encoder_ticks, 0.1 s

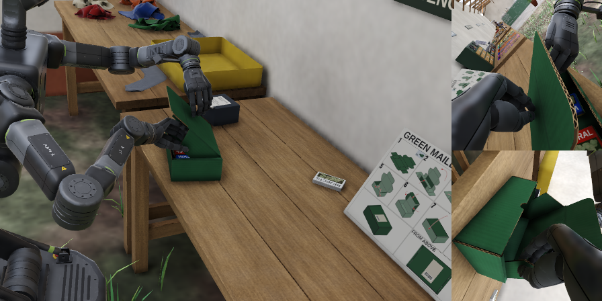R joints 63 55 -69 131 21 -43 -17, 506 -108 114, 88 -5 -47, 6 100 2, 1, tips 15 38 124, 21 54 125, 3 54 125, -13 53 121, -28 52 109. L joints 79 27 -54 84 96 -70 -39, 555 21 169, 10 -24 -97, -8 97 -25, 0, tips 15 -44 124, 22 -54 125, 4 -51 125, -13 -51 122, -27 -53 110. Torso joints 208. Base. Camera 296 -1419 851, 22 85 -49, 98 -20 9
2762,2678,1264,3537,2287,1560,1855,1,15,38,124,21,54,125,3,54,125,-13,53,121,-28,52,109,2944,2360,1433,2998,3145,1252,1605,0,15,-44,124,22,-54,125,4,-51,125,-13,-51,122,-27,-53,110,208,0,0,2048

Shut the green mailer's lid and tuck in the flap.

2762,2678,1264,3535,2288,1561,1855,5,16,37,123,21,58,125,3,57,125,-13,56,121,-28,55,109,2944,2360,1433,2999,3145,1252,1606,0,16,-49,123,21,-51,124,4,-50,125,-13,-50,122,-27,-53,110,208,0,0,2048
